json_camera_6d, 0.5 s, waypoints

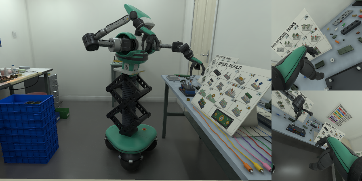R 90 -276 1172, -1 97 26, 97 7 -23, 68, tips 15 5 124, 23 88 125, 6 88 125, -10 40 66, -21 39 59. L 468 -127 1375, 2 96 28, -100 4 -3, 70, tips 15 -4 125, 24 -89 125, 6 -89 125, -10 -41 66, -22 -39 60. Base. Camera 1164, 2 -97 -26
{"right": {"position": [0.090, -0.276, 1.172], "rotation": [0.244, -0.249, 0.937, 0.970, 0.073, -0.233], "gripper": 0.068, "thumb": [0.015, 0.005, 0.124], "index": [0.023, 0.088, 0.125], "middle": [0.006, 0.088, 0.125], "ring": [-0.010, 0.040, 0.066], "little": [-0.021, 0.039, 0.059]}, "left": {"position": [0.468, -0.127, 1.375], "rotation": [0.043, 0.280, -0.959, -0.999, 0.036, -0.034], "gripper": 0.070, "thumb": [0.015, -0.004, 0.125], "index": [0.024, -0.089, 0.125], "middle": [0.006, -0.089, 0.125], "ring": [-0.010, -0.041, 0.066], "little": [-0.022, -0.039, 0.060]}, "base": [0.000, 0.000, 0.000]}

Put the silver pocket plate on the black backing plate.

{"right": {"position": [0.090, -0.276, 1.172], "rotation": [0.244, -0.249, 0.937, 0.970, 0.073, -0.233], "gripper": 0.068, "thumb": [0.015, 0.005, 0.124], "index": [0.023, 0.088, 0.125], "middle": [0.006, 0.088, 0.125], "ring": [-0.010, 0.040, 0.066], "little": [-0.021, 0.039, 0.059]}, "left": {"position": [0.521, -0.166, 1.408], "rotation": [0.060, 0.274, -0.960, -0.998, 0.036, -0.052], "gripper": 0.071, "thumb": [0.015, -0.004, 0.125], "index": [0.024, -0.090, 0.125], "middle": [0.006, -0.090, 0.125], "ring": [-0.010, -0.041, 0.066], "little": [-0.021, -0.039, 0.059]}, "base": [0.000, 0.000, 0.000]}
